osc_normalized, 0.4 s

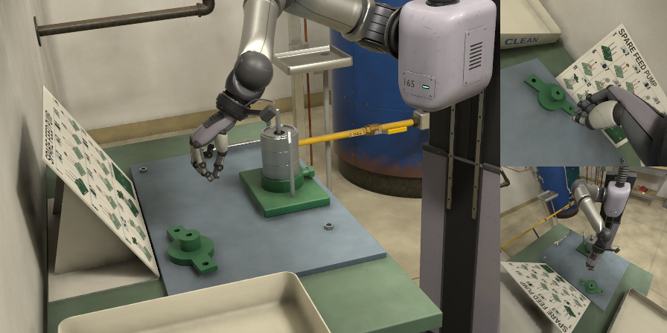R 623 -64 144, 0 0 -100, 93 -37 0, 0, tips 13 35 105, 20 45 105, 5 44 105, -8 34 56. Base. Camera 1228 890 658, -53 -74 -41, -79 61 -8

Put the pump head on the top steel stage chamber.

[0.218, 0.046, -0.191, 0.003, 0.002, 0.126, -0.39, 0.001, -0.205, 0.001, 0.001, 0.195, 0.001, 0.002, 0.201, 0.001, 0.000, 0.000, 0.000, 0.000, 0.000, 0.000]
